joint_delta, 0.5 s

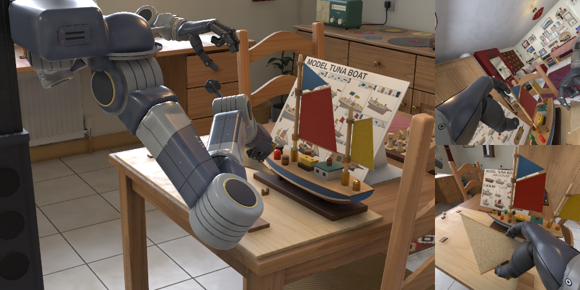R joints 75 57 -100 127 46 -52 62, 407 -80 154, 0 58 -81, 100 7 5, 71, tips 15 4 124, 23 89 125, 6 90 125, -10 42 58, -21 41 53. L joints 69 71 -70 108 117 -42 -37, 486 114 344, 36 -60 -72, -37 62 -69, 57, tips 15 -10 124, 24 -82 125, 6 -81 125, -9 -40 67, -21 -39 59. Torso joints 523. Base. Camera -359 -1230 651, 50 81 -32, 85 -52 -1

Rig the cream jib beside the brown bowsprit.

R432575539394862656177485t500507500i500497500m500496500l500500499 L590533496614488514587483t500492500i500510500m500509500r500500500l500500500 T499 B500500500
